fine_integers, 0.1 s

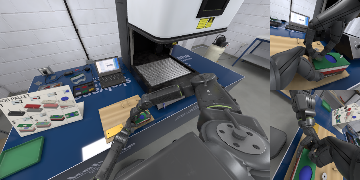R 392 -177 86, -6 -16 -98, 33 93 -18, 10, tips 13 31 102, 22 54 105, 4 53 104, -8 34 52, -18 33 47. L 389 -181 40, 0 -84 -55, -100 0 0, 52, tips 13 -9 104, 20 -73 105, 5 -73 105, -8 -36 48, -19 -34 44. Base. Head -26 47. Camera 124 -37 722, 61 -30 -73, -44 -90 0
39242,-17743,8649,-5320,-30503,2698,998,1271,3084,10176,2152,5417,10475,351,5267,10433,-811,3376,5211,-1774,3333,4651,38908,-18147,4023,16207,-16192,8761,5168,1266,-858,10436,1952,-7285,10539,522,-7286,10508,-825,-3584,4804,-1856,-3439,4358,0,0,0,-4535,8210

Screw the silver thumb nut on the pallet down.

39513,-17873,8580,-13742,-27379,2182,0,1471,4084,9876,1852,4717,10275,451,4667,10133,-811,3376,5011,-1774,3334,4451,38856,-18172,4078,16196,-16199,8766,3668,1752,-5387,8736,1747,-4694,10046,510,-4688,9710,-825,-3584,4704,-1835,-3433,4370,11,4,1,-4537,8205
